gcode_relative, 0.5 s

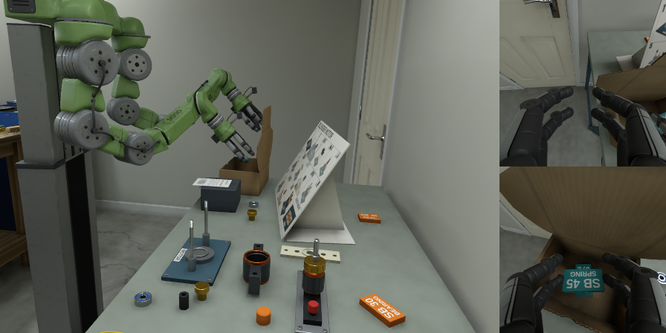R 499 151 127, 69 8 -72, 11 -99 0, 58, tips 18 -37 147, 18 37 146, -18 38 147, -18 -37 147. L 557 342 205, 67 -18 -72, -25 -97 0, 27, tips 18 21 147, 18 -22 147, -18 -22 147, -18 21 146. Base. Camera 474 -1178 432, 3 97 -26, 100 -2 3

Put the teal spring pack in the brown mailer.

T1 G91 G1 X14.6 Y1.3 Z-47.2 A0.0 B0.0 C0.0 S58.2
T1 M100 (middle) 0.0 -1.1 -1.0
T1 M100 (ring) 0.0 0.0 -1.0
T2 G91 G1 X0.0 Y0.0 Z0.0 A0.0 B0.0 C0.0 S27.6
